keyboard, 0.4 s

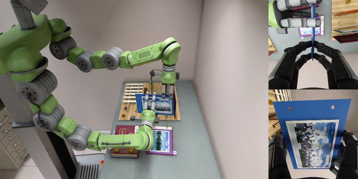R 51 660 791, 24 -2 97, -5 -100 0, 126, tips 18 -78 144, 18 77 145, -18 76 145, -18 -79 144. L 129 591 768, -1 100 -3, 25 4 97, 0, tips 18 5 146, 18 -7 146, -18 -6 146, -18 6 146. Base. Camera 904, -4 57 82, 100 7 0

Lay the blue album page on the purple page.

R> x5 thumb 0 6 1 index 0 -14 5 middle 0 -21 6 ring 0 14 4
